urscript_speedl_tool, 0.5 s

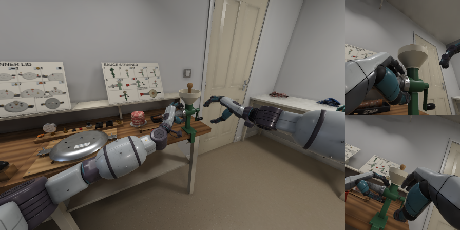R 211 239 595, -55 62 56, -29 -77 57, 76, tips 21 9 153, 30 106 155, 6 106 155. L 59 270 671, 61 26 75, 24 84 -48, 61, tips 21 -15 153, 30 -97 155, 5 -97 155. Base. Head -4 23. Camera 1265, 0 39 92, 100 0 0

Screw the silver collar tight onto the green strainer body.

speedl(in_tool([0.000, 0.000, 0.000, 0.00, 0.00, 0.00]), a=5) # right
rq_move(91) # right
set_thumb([0.000, 0.000, 0.000]) # right
set_index([0.000, 0.000, 0.000]) # right
set_middle([0.000, 0.000, 0.000]) # right
speedl(in_tool([-0.006, -0.002, 0.004, -0.64, -0.01, -1.10]), a=5) # left
rq_move(101) # left
set_thumb([0.000, 0.000, 0.000]) # left
set_index([-0.002, -0.005, 0.000]) # left
set_middle([0.000, -0.005, 0.000]) # left
set_base([0.000, 0.000, 0.000])
set_head([0.00, 0.00])
